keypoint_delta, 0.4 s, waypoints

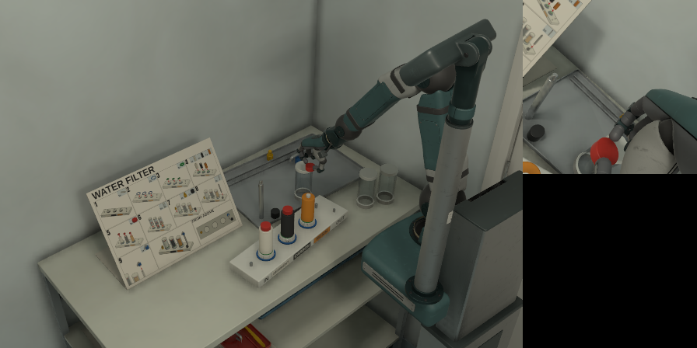R 137 1179 1575, -5 100 2, -63 -5 77, 14, tips 17 27 107, 17 66 108, 6 45 64. Base. Camera 1378, -1 61 79, 100 1 0

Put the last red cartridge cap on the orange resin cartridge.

R494531439493499508507500484t500504498i500496499m500500500
